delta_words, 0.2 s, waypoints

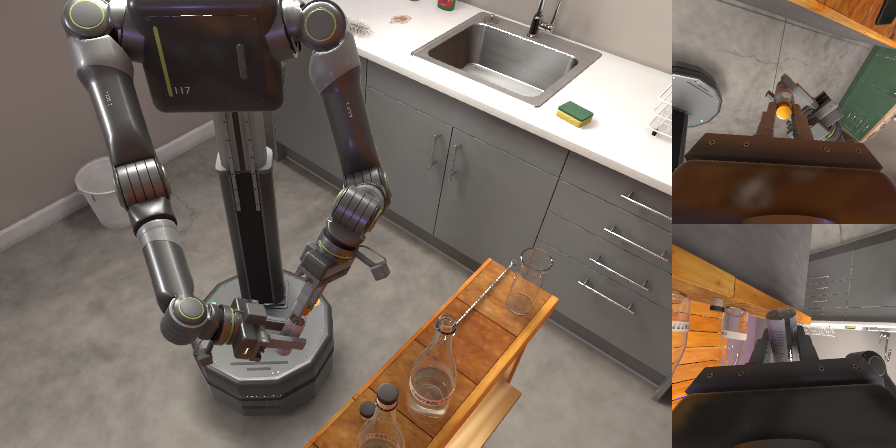R -71 871 579, 87 47 17, -28 18 94, 33. L -55 807 599, -43 85 -30, -49 -50 -72, 22. Camera 937, 0 71 71, 100 0 0

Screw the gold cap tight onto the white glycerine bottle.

R away 1 tipaway 0 close 33 L left 1 up 1 away 1 tipnear 10 cw 19 tipright 6 close 20
